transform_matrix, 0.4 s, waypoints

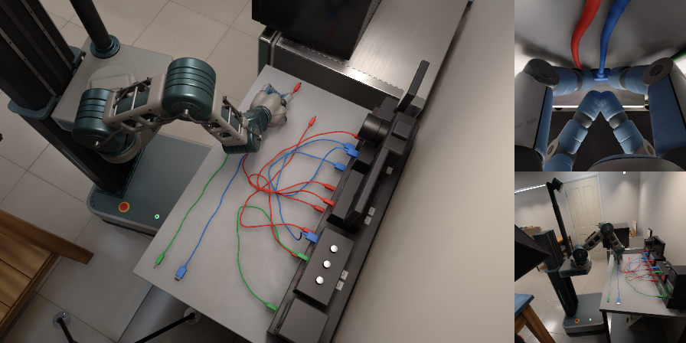R 489 189 27, 14 80 -59, -62 53 57, 10, tips 0 -20 157, 23 0 157, 0 8 151, -8 0 151. Base. Camera 588 -470 1035, -9 37 -93, 96 27 2
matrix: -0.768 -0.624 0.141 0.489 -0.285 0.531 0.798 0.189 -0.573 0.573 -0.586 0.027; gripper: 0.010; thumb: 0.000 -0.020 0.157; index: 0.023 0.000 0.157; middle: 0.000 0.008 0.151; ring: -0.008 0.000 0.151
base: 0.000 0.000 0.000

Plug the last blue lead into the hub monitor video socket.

matrix: -0.769 -0.624 0.139 0.488 -0.288 0.532 0.796 0.189 -0.571 0.572 -0.589 0.054; gripper: 0.000; thumb: 0.000 0.015 0.132; index: -0.028 0.000 0.114; middle: 0.000 -0.026 0.120; ring: 0.027 0.000 0.119
